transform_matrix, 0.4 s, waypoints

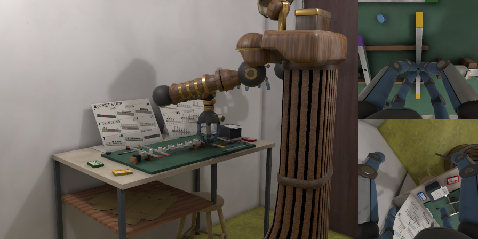R 450 -678 318, 0 0 -100, 0 100 0, 195, tips 0 -110 179, 109 0 179, 0 109 179, -109 0 179. L 475 -79 48, 0 0 -100, -50 86 0, 12, tips 0 15 177, 15 -1 177, 1 -16 177, -16 1 178. Base. Camera -612 1918 573, 53 -83 -17, -84 -54 0
right matrix: -1.000 0.001 -0.002 0.450 0.001 1.000 0.002 -0.678 0.002 0.002 -1.000 0.318; gripper: 0.195; thumb: 0.000 -0.110 0.179; index: 0.109 0.000 0.179; middle: 0.000 0.109 0.179; ring: -0.109 0.000 0.179
left matrix: -0.864 -0.503 0.002 0.475 -0.503 0.864 0.001 -0.079 -0.002 -0.001 -1.000 0.048; gripper: 0.012; thumb: 0.000 0.015 0.177; index: 0.015 -0.001 0.177; middle: 0.001 -0.016 0.177; ring: -0.016 0.001 0.178
base: 0.000 0.000 0.000

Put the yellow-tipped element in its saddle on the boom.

right matrix: -1.000 0.001 -0.001 0.451 0.001 1.000 0.001 -0.678 0.001 0.001 -1.000 0.318
left matrix: -0.864 -0.503 0.002 0.475 -0.503 0.864 0.001 -0.079 -0.002 -0.001 -1.000 0.054; gripper: 0.000; thumb: 0.000 0.012 0.176; index: 0.009 0.000 0.175; middle: 0.000 -0.009 0.175; ring: -0.008 0.000 0.174
